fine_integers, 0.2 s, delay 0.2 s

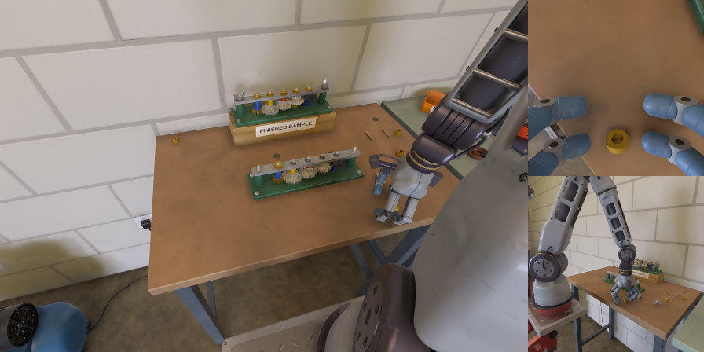R 562 -201 10, 6 11 -99, 87 -50 0, 44, tips 18 -30 131, 18 30 131, -18 30 131, -18 -30 131. Base. Head -15 48. Camera 300 169 497, 65 -18 -74, -26 -97 0
56226,-20119,994,-26592,-15423,-1616,4434,1830,-3010,13107,1842,3024,13090,-1842,3016,13073,-1842,-2999,13064,0,0,0,-2648,8290

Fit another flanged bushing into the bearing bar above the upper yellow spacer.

56155,-20223,830,-27262,-15664,-33,4402,1830,-3005,13107,1842,2958,13117,-1842,3046,13089,-1842,-3027,13073,1,10,0,-2650,8290
